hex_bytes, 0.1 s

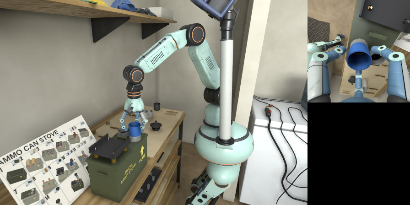R -90 417 824, -1 100 1, -80 -1 59, 69, tips 0 -42 147, 37 22 146, -36 21 147. Base. Camera 659, 0 34 94, 100 0 0

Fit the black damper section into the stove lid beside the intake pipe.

8067FE7E780080080082A800800800800800800800800800800800800
